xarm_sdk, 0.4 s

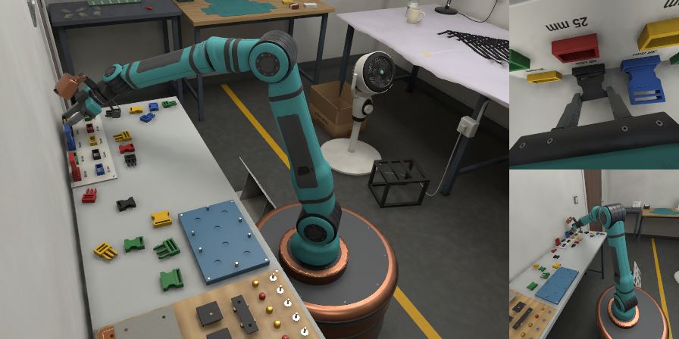R 513 -759 911, 75 -39 -54, 41 91 -9, 46. Base. Camera 1007 482 1632, -61 -51 -60, -66 75 4
arm.set_servo_cartesian([513.4, -759.3, 911.3, -170.8, 56.9, 163.3])
arm.set_gripper_position(355)
base.move(0.0, 0.0, 0.0)

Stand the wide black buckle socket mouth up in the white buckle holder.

arm.set_servo_cartesian([506.5, -760.7, 897.7, -179.8, 63.8, 155.4])
arm.set_gripper_position(279)
base.move(0.0, -0.1, 0.0)
